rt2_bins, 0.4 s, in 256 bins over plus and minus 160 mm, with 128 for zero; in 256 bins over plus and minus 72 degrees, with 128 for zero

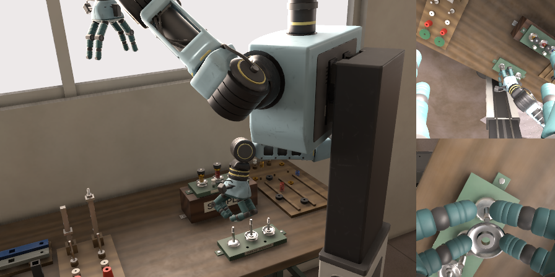R 243 27 103, 0 33 -94, 100 0 0, 9, tips 19 -14 107, 19 11 106, -19 20 110, -19 -20 110. L 559 117 606, 0 0 -100, 0 -100 0, 112, tips 19 66 131, 19 -66 131, -19 -66 131, -19 66 131. Base. Camera -323 847 777, 57 -73 -37, -80 -59 -5

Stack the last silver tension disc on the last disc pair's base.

0 128 131 126 128 128 128 236 128 128 128 128 128 128 128 128 128 128 128 128 128 128 128 128 128 128 0 128 128 128 128 128 128 128 128 128 128 128 128 128 128 128
